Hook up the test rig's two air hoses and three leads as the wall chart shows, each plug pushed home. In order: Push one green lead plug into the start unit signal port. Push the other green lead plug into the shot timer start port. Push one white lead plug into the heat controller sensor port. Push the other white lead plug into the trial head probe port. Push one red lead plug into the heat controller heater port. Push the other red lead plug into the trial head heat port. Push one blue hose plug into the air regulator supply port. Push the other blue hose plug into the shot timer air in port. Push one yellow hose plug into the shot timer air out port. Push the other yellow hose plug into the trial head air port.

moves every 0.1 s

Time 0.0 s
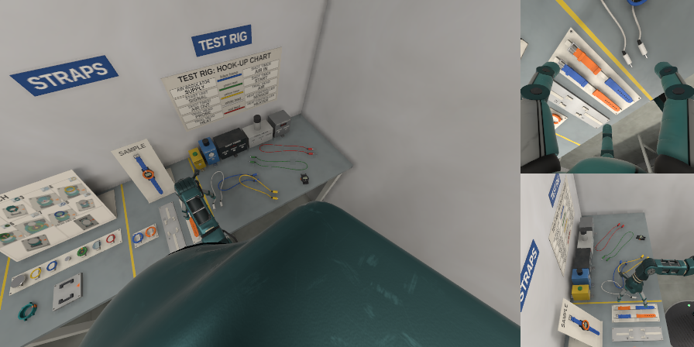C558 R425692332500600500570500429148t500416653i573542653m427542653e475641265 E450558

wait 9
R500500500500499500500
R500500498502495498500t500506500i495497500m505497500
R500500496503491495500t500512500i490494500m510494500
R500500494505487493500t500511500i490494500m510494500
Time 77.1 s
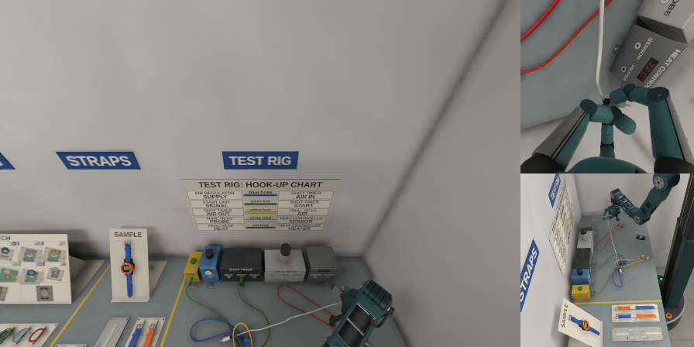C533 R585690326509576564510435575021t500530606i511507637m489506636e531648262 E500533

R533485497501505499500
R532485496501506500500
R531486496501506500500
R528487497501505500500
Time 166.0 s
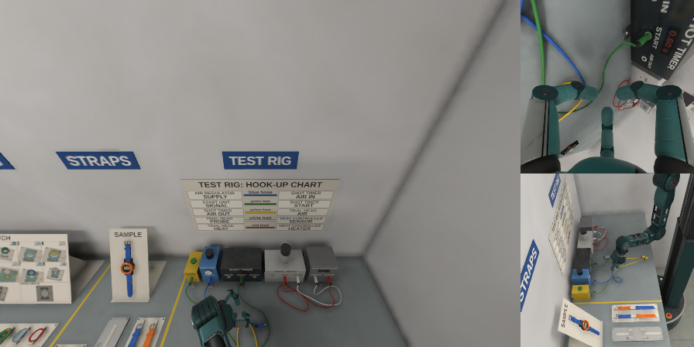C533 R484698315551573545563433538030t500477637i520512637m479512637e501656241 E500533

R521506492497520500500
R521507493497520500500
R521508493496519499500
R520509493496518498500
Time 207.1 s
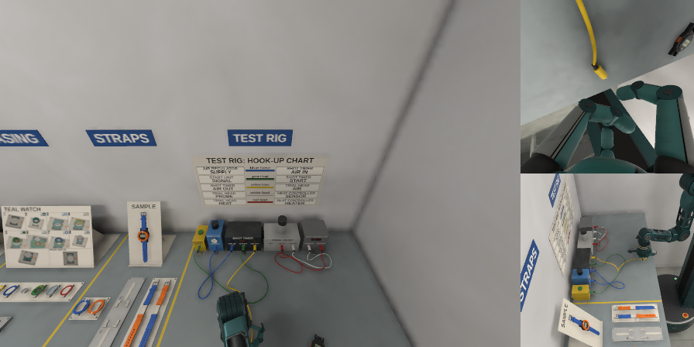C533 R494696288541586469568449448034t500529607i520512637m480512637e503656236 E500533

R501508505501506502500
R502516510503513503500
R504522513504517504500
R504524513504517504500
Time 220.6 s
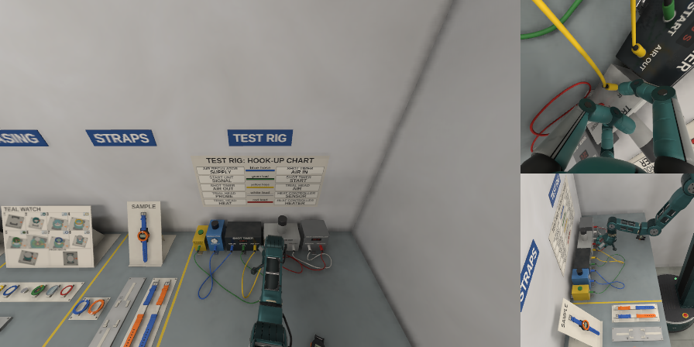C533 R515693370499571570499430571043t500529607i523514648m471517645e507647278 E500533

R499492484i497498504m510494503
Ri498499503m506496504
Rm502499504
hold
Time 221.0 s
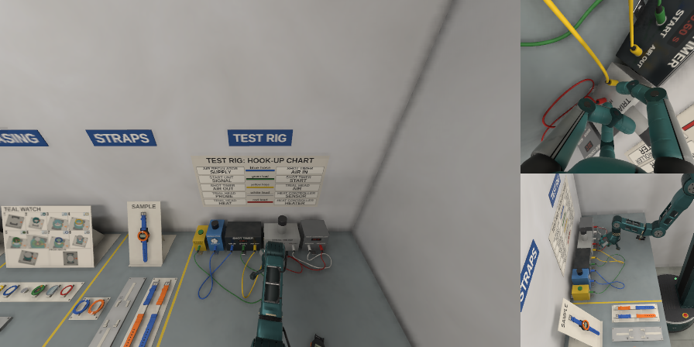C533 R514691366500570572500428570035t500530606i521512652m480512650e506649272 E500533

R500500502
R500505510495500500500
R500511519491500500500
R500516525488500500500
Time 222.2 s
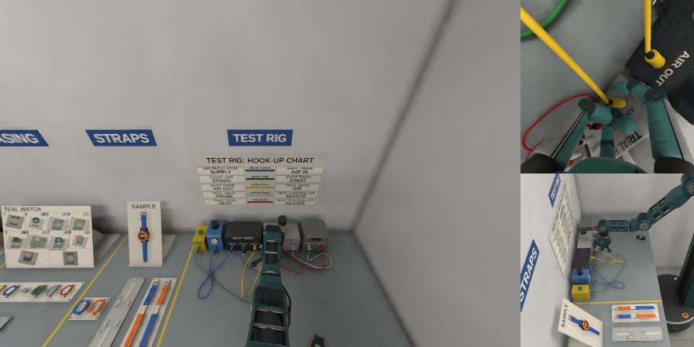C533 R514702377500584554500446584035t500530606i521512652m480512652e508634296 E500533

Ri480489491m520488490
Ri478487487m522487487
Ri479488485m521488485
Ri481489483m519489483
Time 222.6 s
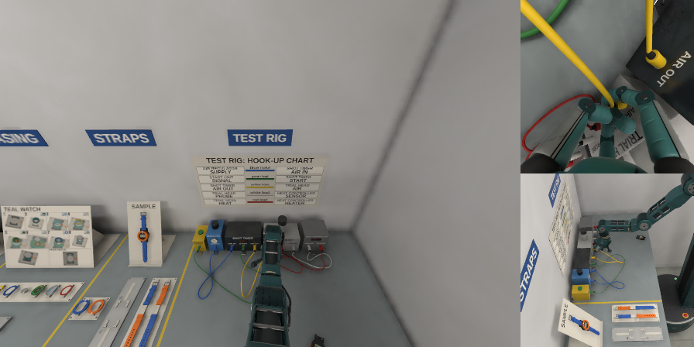C533 R514703377500584554500446584009t500529607i504502645m497502644e508634295 E500533

Ri482489483m518490483
R500499500
Ri482489483m518490483
hold
Rt500500499m518490482
hold
Rt500500501
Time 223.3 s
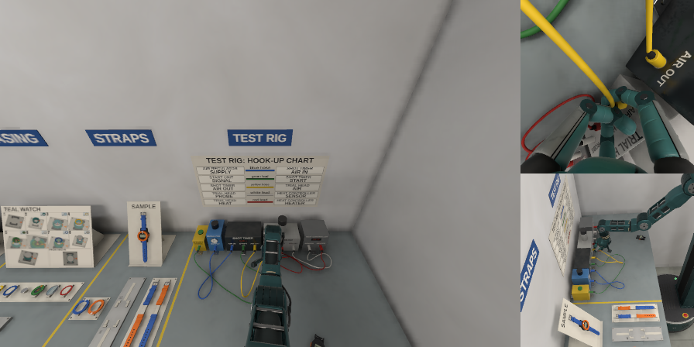C533 R514703377500584554500446584008t500530605i504502645m497502644e508634296 E500533

Ri500500503m499500504
Ri518511508m481511509
hold
Rm482511506
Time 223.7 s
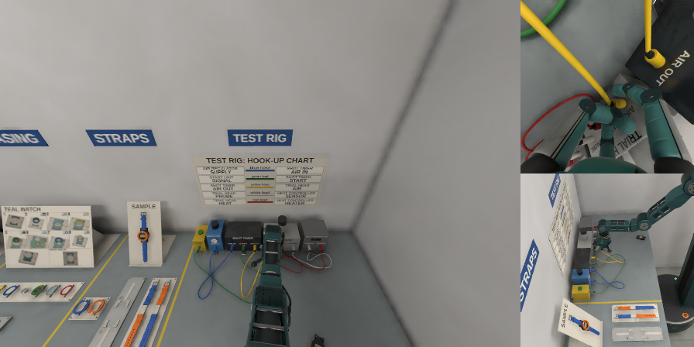C533 R514702377500584554500446584026t500530607i515509651m485508651e508634296 E500533

Rm490506502
Rm496502501
Rt500500499m499500500
Rm501499500
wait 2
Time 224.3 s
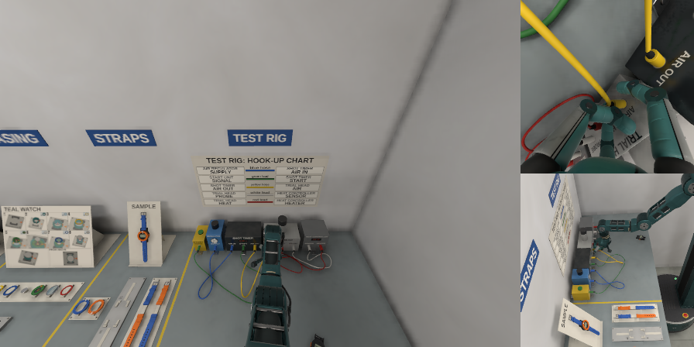C533 R514702377500584554500446584037t500530606i522513652m478513653e508634296 E500533

R500492495504500500500t500500501
R500484489508500500500
R500480481511500500500
R500479478513500500500
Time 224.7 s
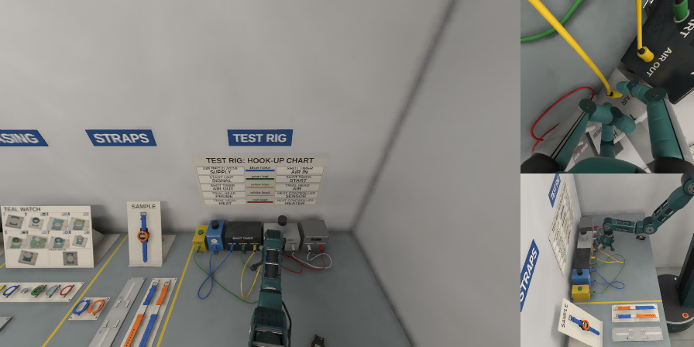C533 R514696372500577563500437577037t500530607i522513652m478513653e507642286 E500533

R500482478512500500500
R500485482510500500500
R500492489
R500497496
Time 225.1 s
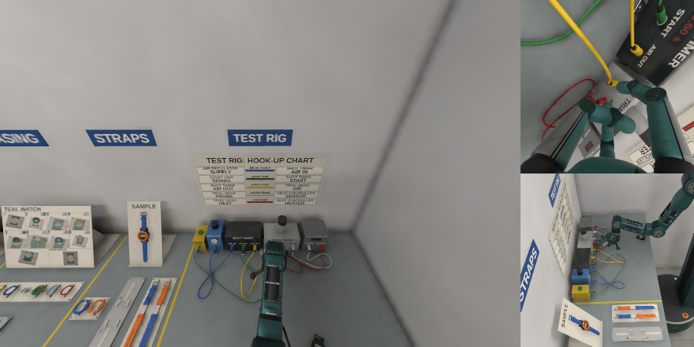C533 R515691366500570572500428570037t500530607i522513652m478513653e506649273 E500533

R500500500501500500500
hold
hold
Rt500489511i499499491m502499491
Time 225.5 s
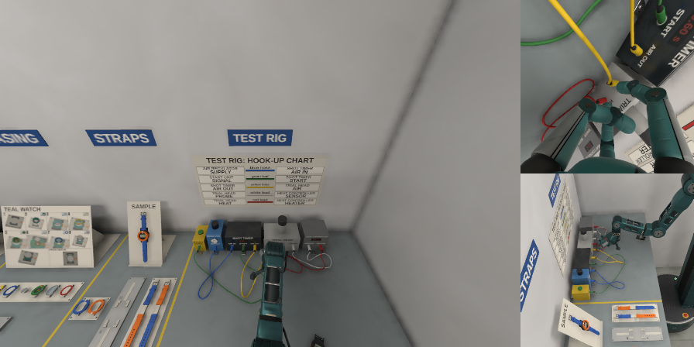C533 R515691366500569572500428569037t500529607i522513652m478513653e506649272 E500533

Rt500463526i499499485m501499485
Rt500453527i499500486m501500486
Rt500461518m499501492
Rt500477507
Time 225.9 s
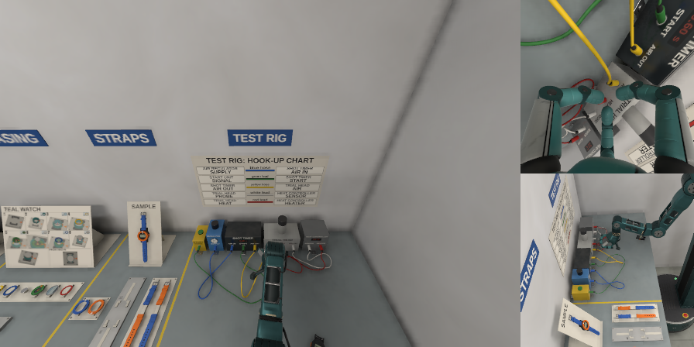C533 R515691366500569572500428569026t500482636i520511637m480512637e506649272 E500533

hold
Rt500496503m500500499
Rt500510511
Rt500515506
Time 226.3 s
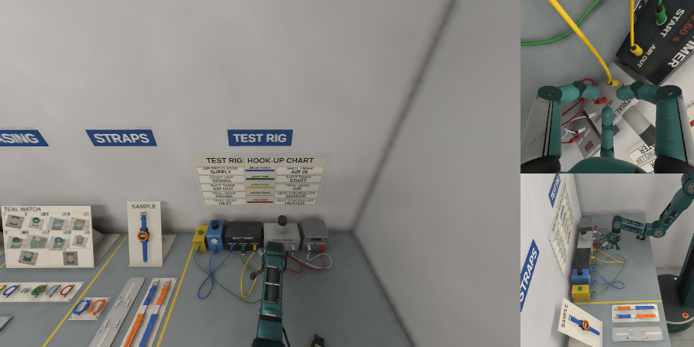C533 R515691366500569572500428569029t500478641i520512637m480512636e506649272 E500533

Rt500525493
Rt500530479
Rt500528477
Rt500524475
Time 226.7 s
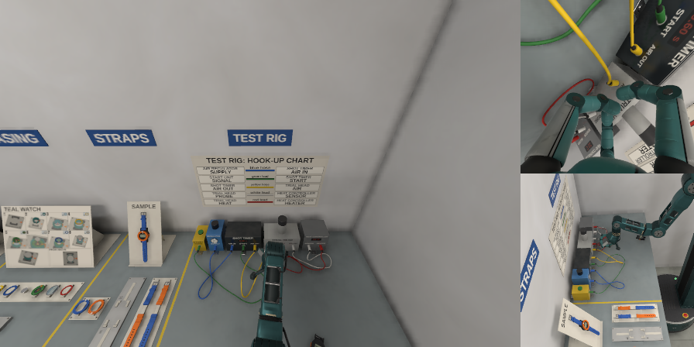C533 R515691366500569572500428569022t500512627i520512637m480512636e506649272 E500533

Rt500518479
hold
hold
R500505511495500500500
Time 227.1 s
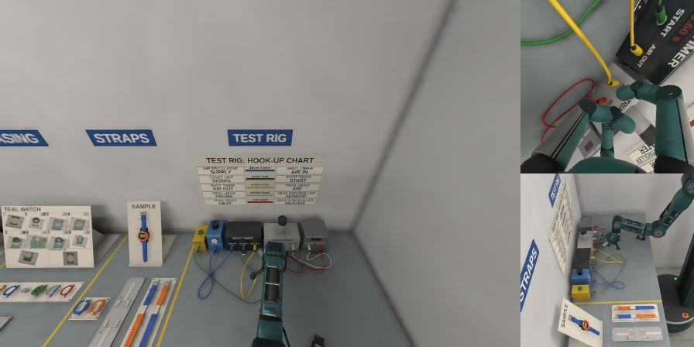C533 R515691366500570572500428570034t500530607i520512637m480512636e506649272 E500533

R500510521490500500500
R500513527487500500500
R500517524487500500500
R500518518489500500500
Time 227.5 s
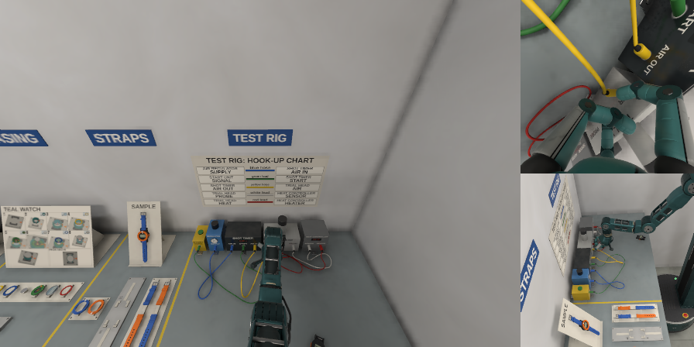C533 R514697376500581559500441581034t500530606i520512637m480512636e507640288 E500533

R500517509492500500500
R500511503
hold
hold
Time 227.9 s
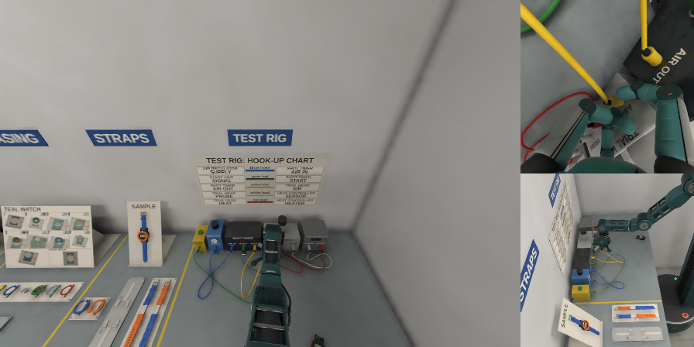C533 R514701378500584555500445584034t500530606i520512637m480512636e508634296 E500533

hold
Ri490494503m510494503
hold
Ri485491492m515491493
Ri483490486m517490486
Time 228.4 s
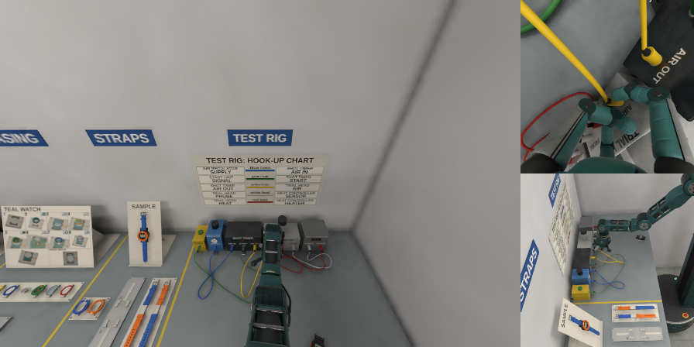C533 R515701378500584555500445584023t500530606i513508640m487508639e508634296 E500533

Ri483490485m517490485
Ri483490485
Ri483490485
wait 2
R499499502
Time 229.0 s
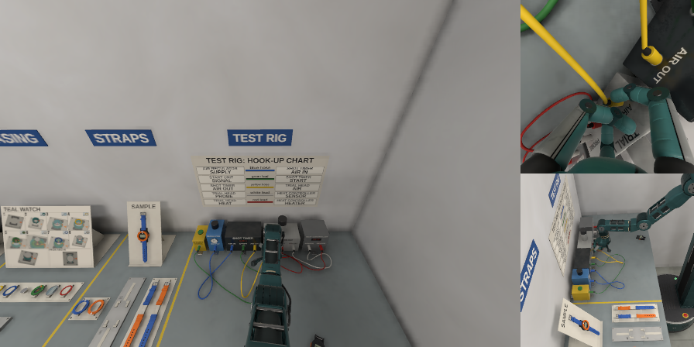C533 R515701378500584555500445584022t500530606i512507638m488507638e508634296 E500533

R499499505
R499498507
R499497509
R500497509
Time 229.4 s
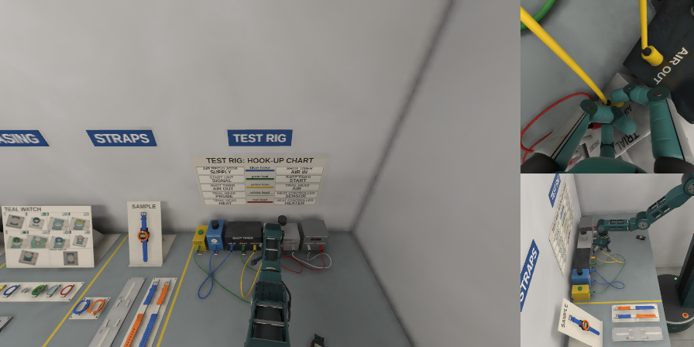C533 R514702379500584554500446584022t500530606i512507637m488507637e508632299 E500533

R500497509
R500496509
R499496509
hold
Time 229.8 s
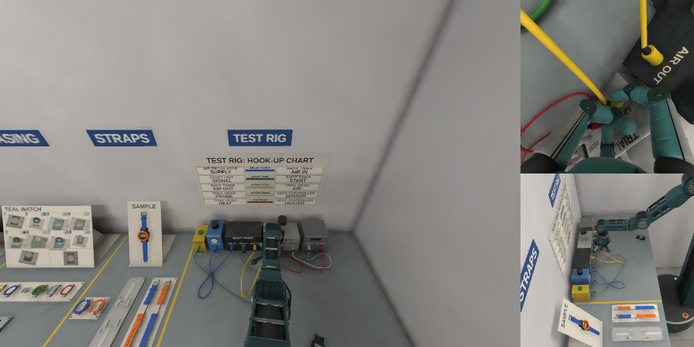C533 R514702379500584554500446584022t500530606i512507637m488507637e508632299 E500533

hold
hold
R499497506
R499497502
R499498499
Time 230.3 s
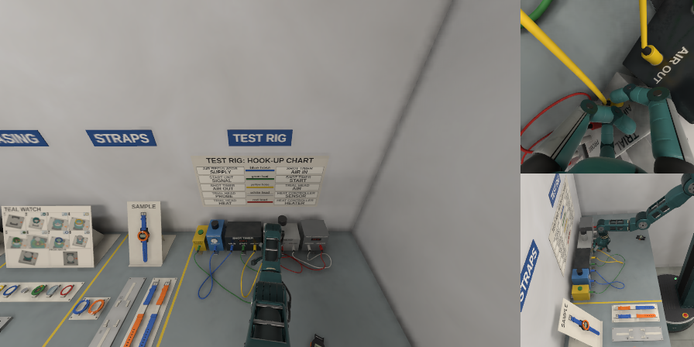C533 R514702379500584554500446584022t500530606i512507637m488507637e508633298 E500533

R499499497
hold
hold
Ri499499498m501499498
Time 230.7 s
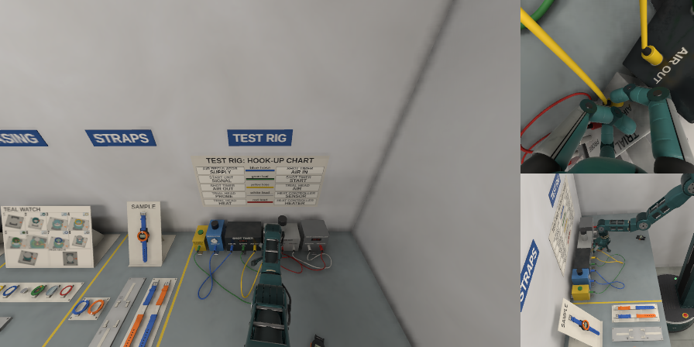C533 R515702378500584555500445584022t500530606i512507637m488507637e508634296 E500533

Ri518510507m482510507
Ri521512509m479512509
R500500499i521512508m479512508
Ri501500505m499501505
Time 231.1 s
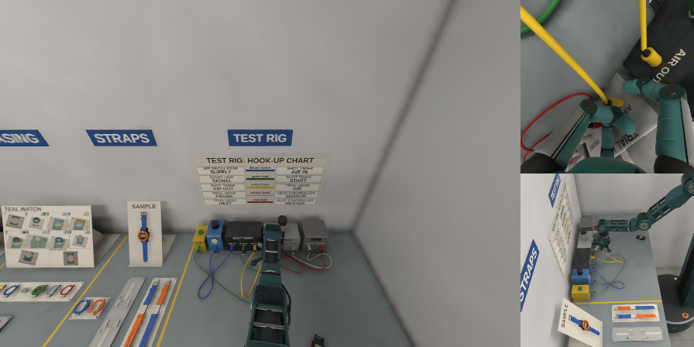C533 R514701378500584555500445584053t500530606i532518646m468519646e508634296 E500533

Ri490494504m510495504
Rt500500499i490494504m510494504
R500500500i493496504m508495504
Rt500499500
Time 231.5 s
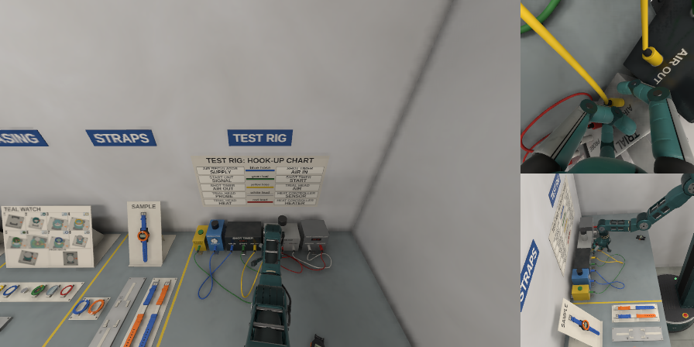C533 R515702378500584555500445584037t500530605i522513651m478513651e508634296 E500533

Rt500500501i498499502
Rt500500501
hold
R500499499
R500492495503500500500
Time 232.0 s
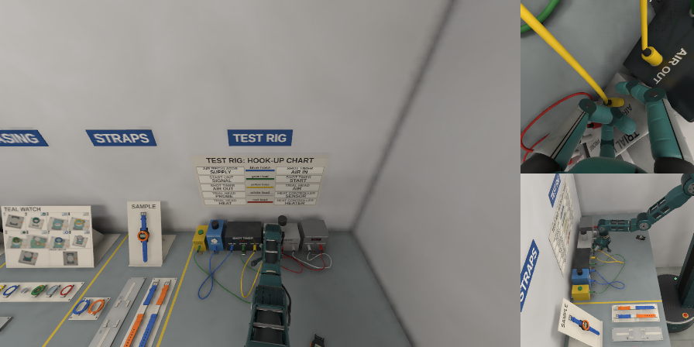C533 R514701378500584555500445584035t500530606i521512652m480512652e508634296 E500533

R500485489507500500500
R500481481511500500500
R500481476513500500500
R500484475512500500500
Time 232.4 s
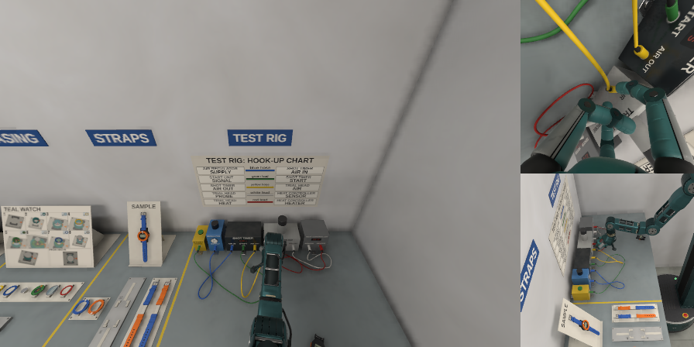C533 R514695371500576565500435576035t500530606i521512652m480512652e507644282 E500533

R500487480510500500500
R500492489
R500497496
hold
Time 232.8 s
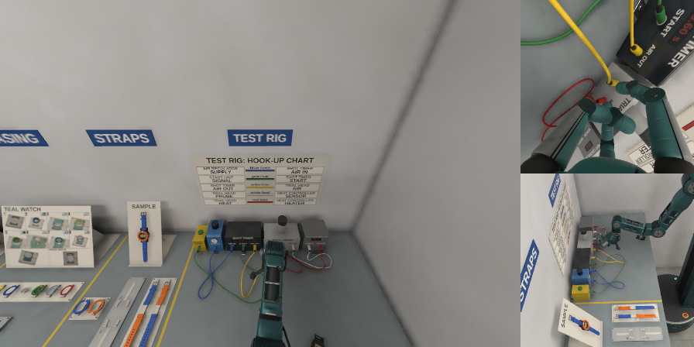C533 R515691366500570571500429570035t500530606i521512652m480512652e506649273 E500533

hold
R485499500502499500500t500489511i499500491m500500491
R469497500t500463526i500500485m500500485
R454497500502500500500t500451527i501500486m499500486
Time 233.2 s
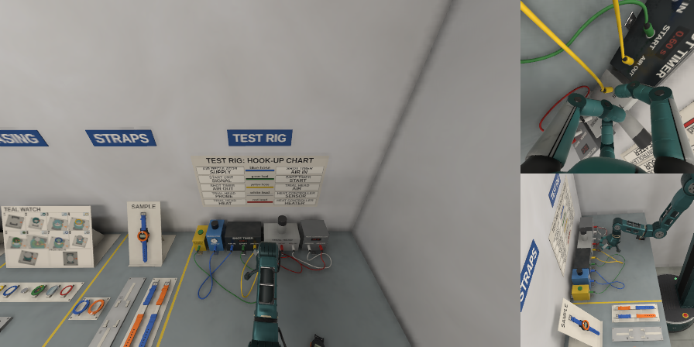C533 R506690366500569573499427569018t500508625i519511641m481511641e504650272 E500533

R447498500502500501500t500460518
R444500500t500477507
R445500500t500492502
R445500500
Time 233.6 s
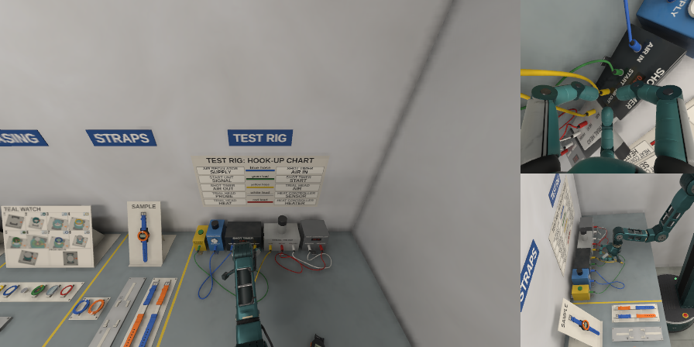C533 R484690366499567574500426567030t500477636i520512637m480512637e497649271 E500533

R446501499499500500500
R453502500498500500500
R464503500497500500500
R480502500
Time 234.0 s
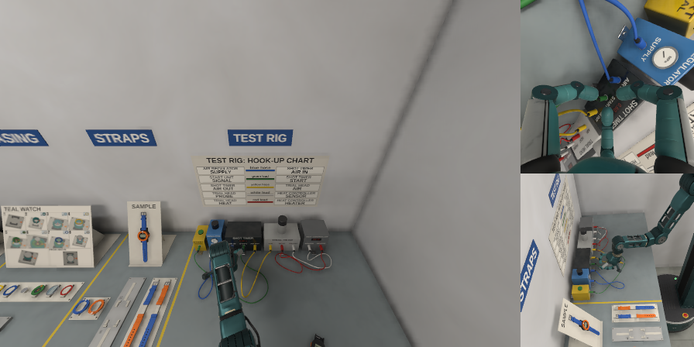C533 R467691366500569572500428569030t500477636i520512637m480512637e490647275 E500533

R493500500
R500499500
hold
hold
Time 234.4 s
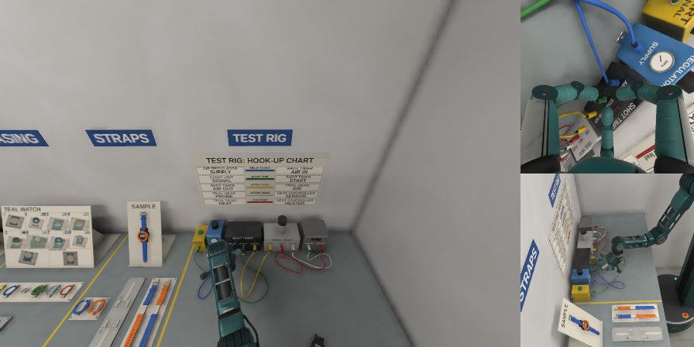C533 R466691366500570572500428570030t500477636i520512637m480512637e489647275 E500533

hold
Rt500513507
Rt500514507
Rt500522497
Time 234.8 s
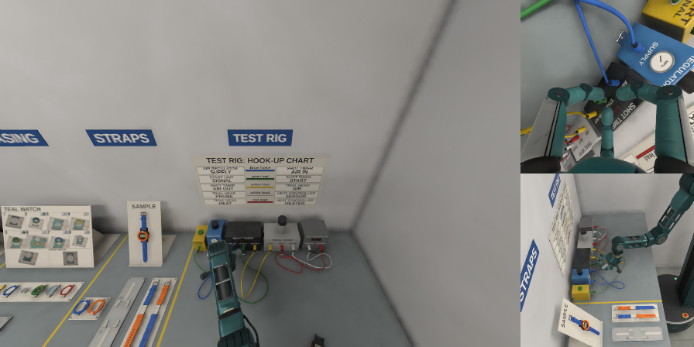C533 R466691366500570572500428570023t500488643i520512637m480512637e489647275 E500533

R500500500t500529480
Rt500528478
Rt500524477
Rt500518480
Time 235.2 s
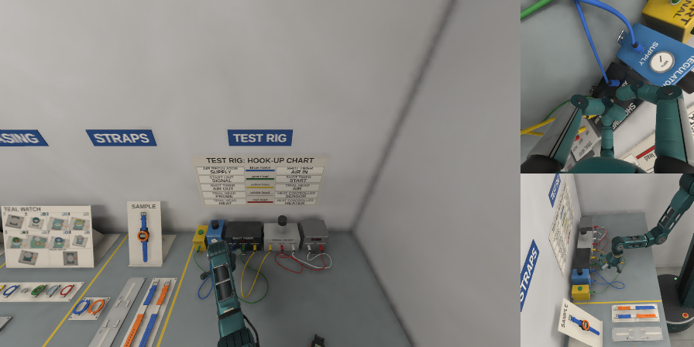C533 R466691366500570572500428570029t500521617i520512637m480512637e489647275 E500533

hold
hold
R493495490502497501500t500478519i495497500m505497500
R485491480504493501500t500449530i499500500m501500500
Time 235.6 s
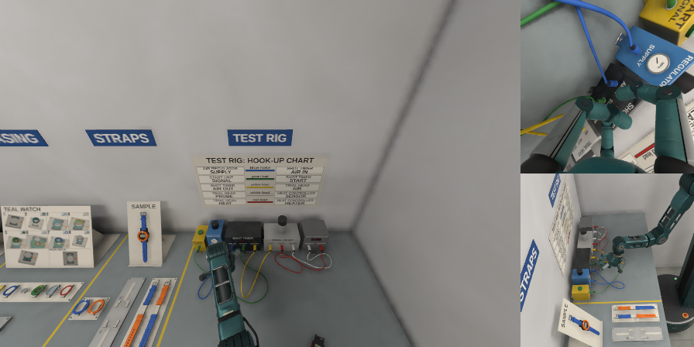C533 R464689363497568573498427568024t500519618i519511637m481511637e489647274 E500533

R477488469505490502500t500447527i505503500m495503500
R472487464505488502500t500461512i512507502m488507502
R470488461503486501500t500477508i515509510m485509510
R470490461502485500500t500479515i513507513m485509515
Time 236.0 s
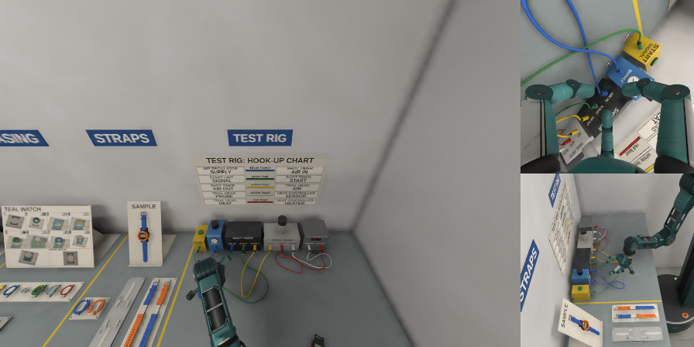C533 R454685351485564575490423564046t500470639i528516640m472516640e490652263 E500533

R469492461501485500500t500479513i516509512m484509512
R469494460501485500500t500480508i516509507m485509507
R469495460500484500500t500483502i517510503m485509502
R469496461500484500500t500483500i516509501m484509501
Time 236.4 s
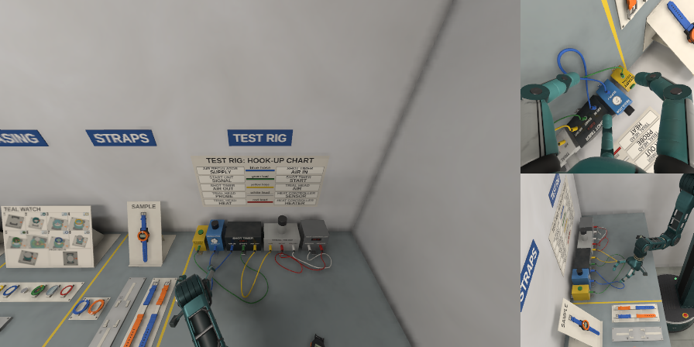C533 R439682332467564570475423558098t500443653i550529653m450529653e491654254 E500533

R469497461499483499500t500481500i516509500m484509500
R471500463498484498500t500482500i516509500m484509500
R476502470498487498500t500483500i516509499m484509499
R482503478498490498500t500490500
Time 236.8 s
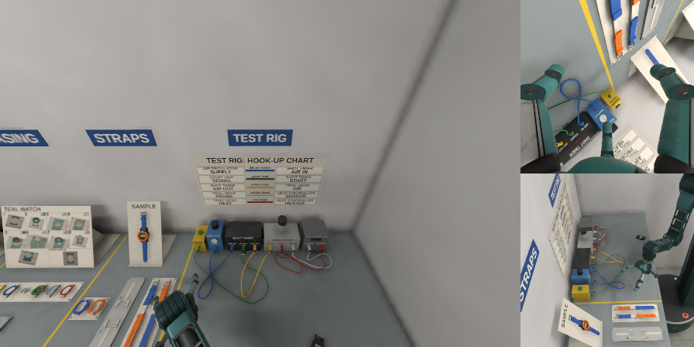C533 R429682319457566562462424554139t500422653i567539653m433539653e491655250 E500533

R489502487498494499500t500493500i506503500
R495501494499497500500
hold
R500500500500499500500
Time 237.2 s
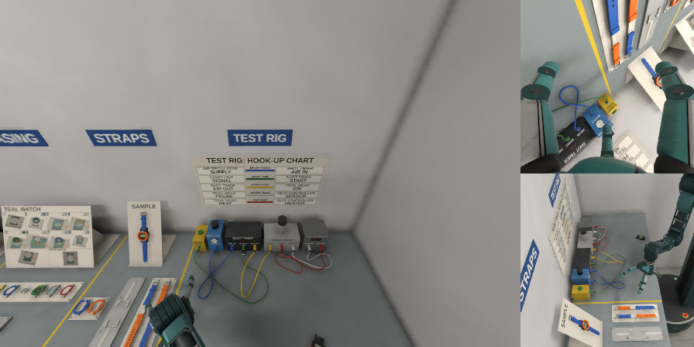C533 R426682315454567559459425552148t500415653i573542653m427542652e491655250 E500533

hold
hold
R500500500
hold
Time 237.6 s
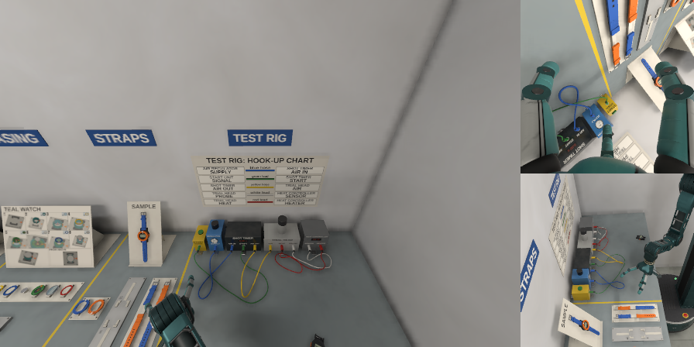C533 R426682316454567558458426552148t500415653i573542653m427542652e491654250 E500533

hold
hold
hold
hold
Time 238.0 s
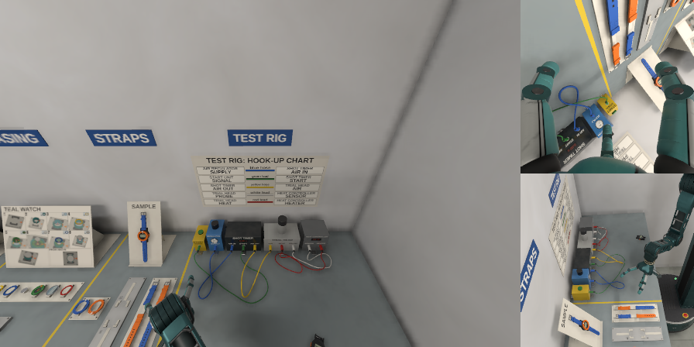C533 R426682316454567558458426552148t500415653i573542653m427542652e491654250 E500533

done
